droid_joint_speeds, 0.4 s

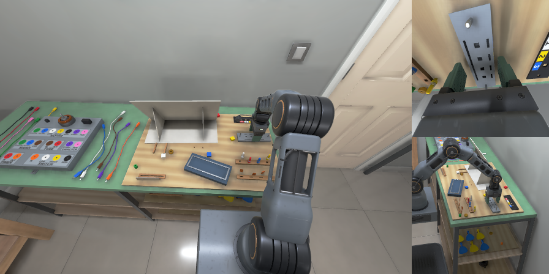R joints 8 38 92 0 51 80, 558 -68 49, -1 0 -100, 100 3 -1, 64. Torso joints 437. Base. Head 2 50. Camera 17 170 661, 64 2 -77, 4 -100 0

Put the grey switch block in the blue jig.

[0.00, 0.03, 0.00, 0.00, -0.02, 0.00, 0.32, 0.000, 0.000, 0.000, 0.000, 0.00, 0.00]
